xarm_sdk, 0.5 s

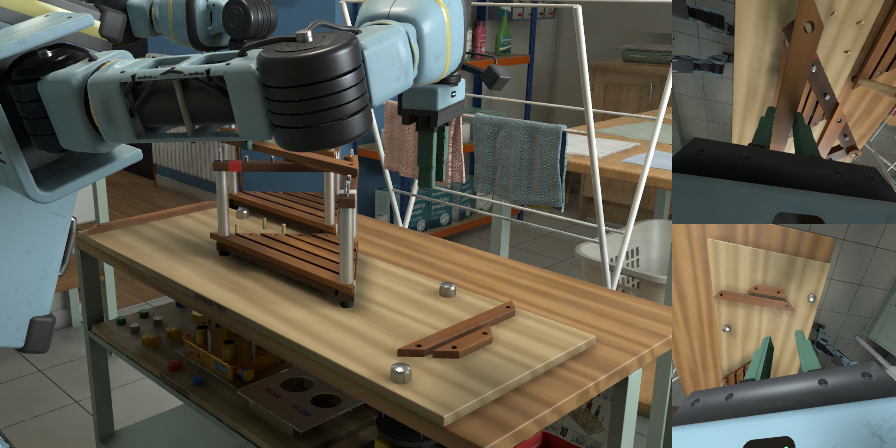R 441 -456 269, 0 0 -100, -91 -41 0, 31. L 468 -15 246, 1 0 -100, 100 3 1, 25. Base. Camera -313 -1144 510, 62 73 -29, 76 -65 0
right.set_servo_cartesian([440.7, -455.8, 269.0, -180.0, 0.2, -65.9])
right.set_gripper_position(243)
left.set_servo_cartesian([467.9, -15.2, 245.6, 179.6, 0.3, 91.5])
left.set_gripper_position(195)
base.move(0.0, 0.0, 0.0)

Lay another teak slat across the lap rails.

right.set_servo_cartesian([440.5, -455.8, 269.0, -180.0, 0.2, -65.9])
left.set_servo_cartesian([461.3, -15.7, 231.5, 180.0, 1.2, 91.9])
left.set_gripper_position(3)
base.move(0.0, -0.1, 0.0)
